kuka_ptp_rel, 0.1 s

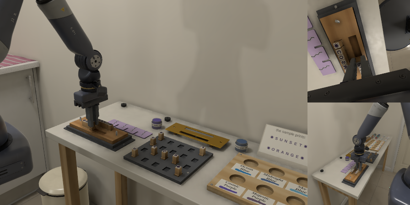R joints -3 40 108 0 31 86, 423 22 54, 0 0 -100, -99 -13 0, 13. Torso joints 547. Camera -95 -801 493, 66 66 -36, 71 -70 1

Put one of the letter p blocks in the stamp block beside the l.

PTP_REL {A1 -0.07, A2 0.28, A3 0.00, A4 0.00, A5 -0.28, A6 0.07}
GRIP(6.5)
